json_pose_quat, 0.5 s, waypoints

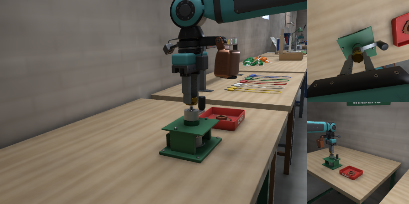R 681 -140 145, -1 1 -100, -50 -87 0, 30. Camera 678 568 302, 15 -96 -23, -99 -14 -5
{"arm": {"position": [0.681, -0.140, 0.145], "rotation": [0.002, -0.967, 0.257, 0.003], "gripper": 0.030}}

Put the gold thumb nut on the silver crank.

{"arm": {"position": [0.680, -0.140, 0.135], "rotation": [-0.001, -0.967, 0.257, -0.001], "gripper": 0.000}}
